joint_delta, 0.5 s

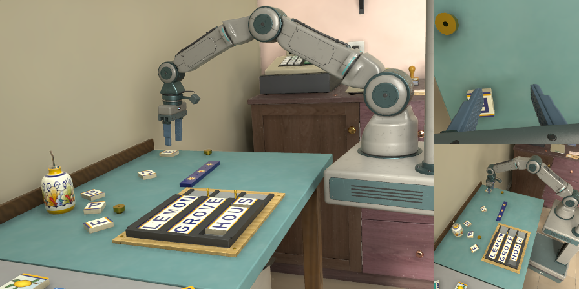R joints -4 53 4 63 -4 59 1, 733 70 69, 9 1 -100, -12 99 0, 60. Torso joints 561. Base. Camera -225 1309 398, 52 -82 -22, -85 -52 -8

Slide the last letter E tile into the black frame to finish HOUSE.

R535594501348501520458500 B500500500
